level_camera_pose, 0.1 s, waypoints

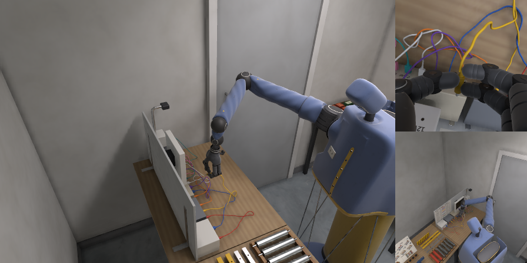R 43 1216 1322, -15 99 -3, 55 6 -83, 2, tips 0 -14 158, 15 10 159, -15 10 160. Base. Camera 1389, -2 56 83, 100 3 0
R511804581485599497555506417002t500500500i500500500m500500500 B500500500

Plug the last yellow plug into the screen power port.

R499804587485599497558506419000t500516490i500489494m500485492
